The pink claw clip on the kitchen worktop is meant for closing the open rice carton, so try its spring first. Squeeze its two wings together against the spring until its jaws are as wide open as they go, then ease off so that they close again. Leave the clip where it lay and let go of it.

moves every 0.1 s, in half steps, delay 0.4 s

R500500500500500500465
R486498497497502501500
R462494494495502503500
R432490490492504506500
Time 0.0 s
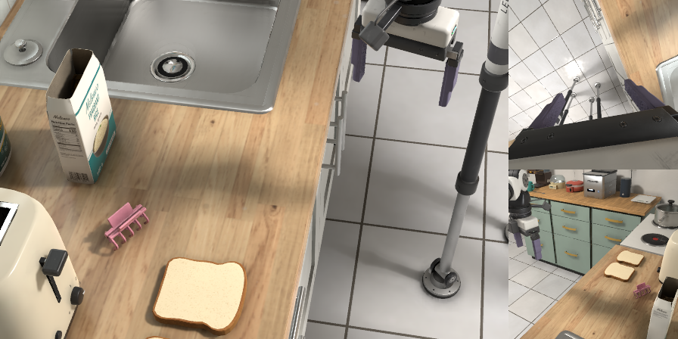C549 R543699457499600498411500545110e532660545

R404488485489506507500
R388488481487508508500
R382488479486508510500
R382490479486508510500
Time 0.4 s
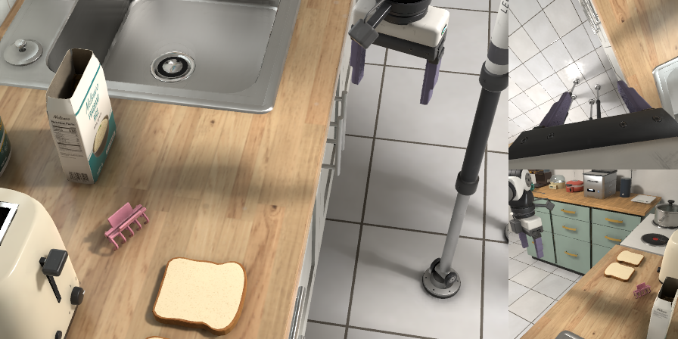C549 R538699456498600496411500546079e532660546

R382492479488508511500
R383498478486508510500
R384502476485510512500
R382508473485510512500
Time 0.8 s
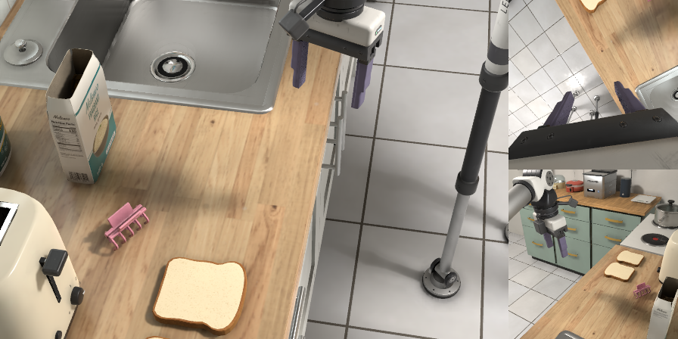C549 R512696452491599486414500551075e530665545

R384512469485508512500
R386520468486508510500
R391530467486508510500
R398540466485508512500
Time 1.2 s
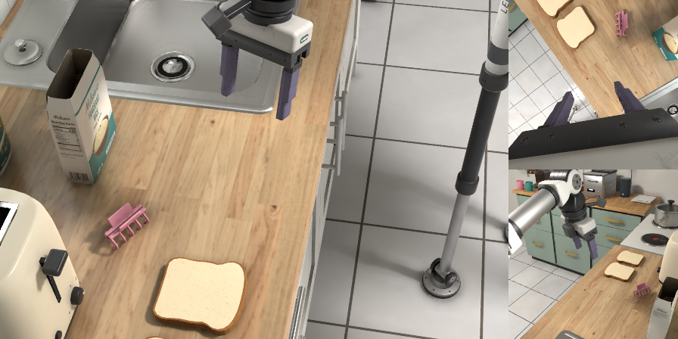C549 R491696448484596479417499556075e527667542

R407552462485508512500
R425556464489506509500
R445558469
R464550475
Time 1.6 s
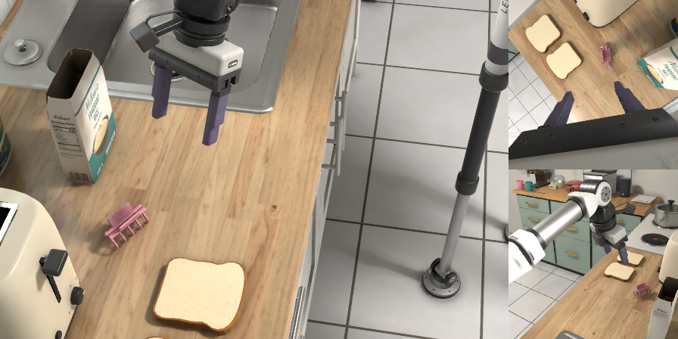C549 R468701441477593471421500561075e523672535

R479540480499502502500
R489524488
hold
hold
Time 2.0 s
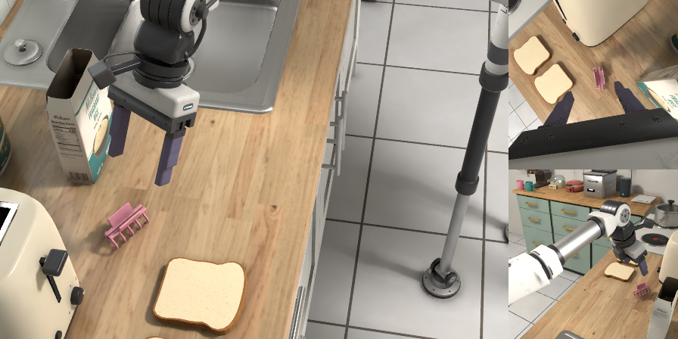C549 R453714434472590466423500564075e519681527

R500504500500500500471
R495520503
R491538503499502502500
R485548501499504502500
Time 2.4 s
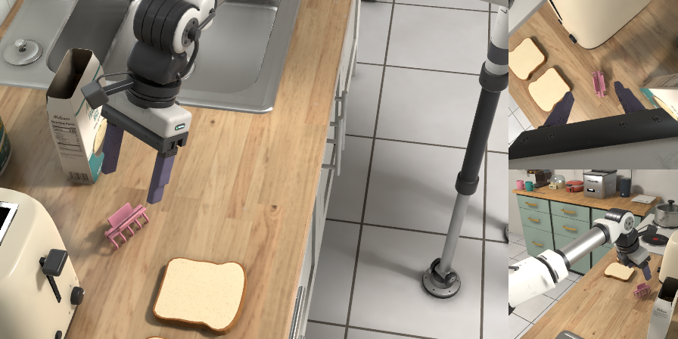C549 R451717433471590466423500564075e518683526

R486548497
R487544496500502500500
R488538492
R490530492
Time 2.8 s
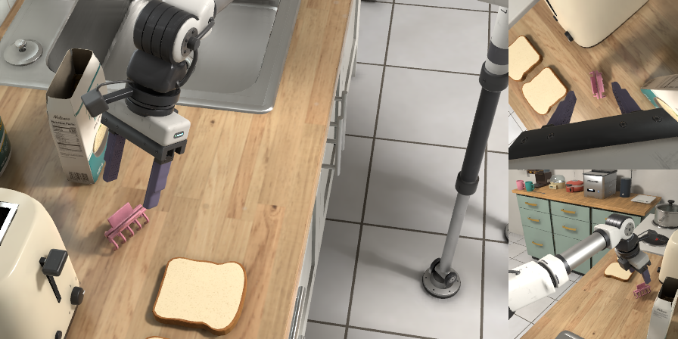C549 R450724433470589466424499565053e518686526

R494520494
R497510497
hold
hold
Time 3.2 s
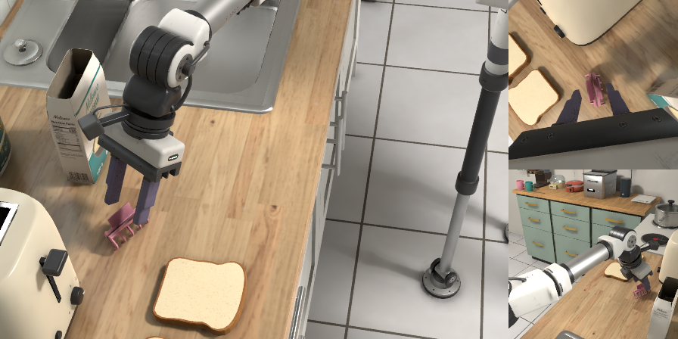C549 R447732432470589467425500566046e517690524

hold
R500500500500500500467
hold
hold
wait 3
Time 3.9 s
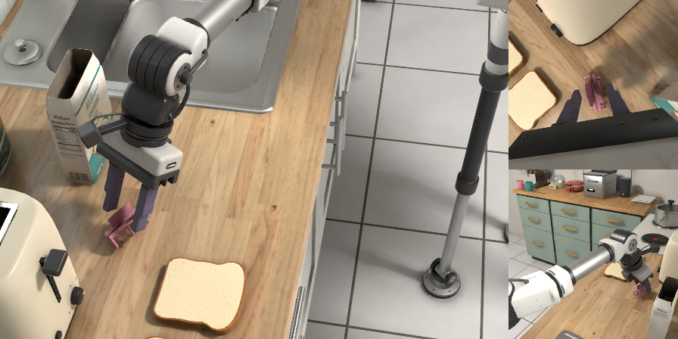C549 R447733432470589467425499566046e517690523

hold
hold
R500502500498500499497
hold
